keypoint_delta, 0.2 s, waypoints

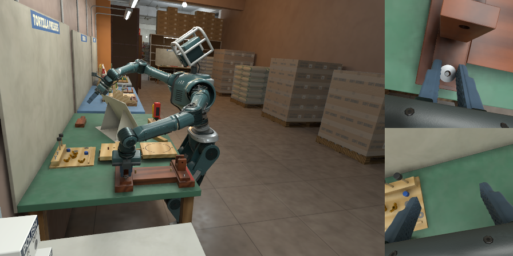R -597 320 1490, -62 76 -17, -26 0 97, 82. L -243 513 957, -12 92 37, 96 1 27, 21. Base. Camera 1387, 2 29 96, 100 -8 0

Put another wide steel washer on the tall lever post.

R500500500500500500500500500 L499505499498500499507500501 B500500500
